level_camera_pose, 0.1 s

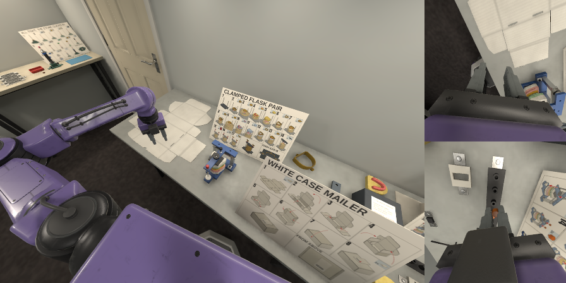R 764 598 -55, 0 100 1, 32 -1 95, 14. L -236 491 402, 0 100 0, 91 0 41, 39. Base. Head 22 52. Camera 672, 0 79 62, 100 0 0
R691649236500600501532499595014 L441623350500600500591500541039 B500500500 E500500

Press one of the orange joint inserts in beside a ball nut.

R687636244500600500523500597000 E499500
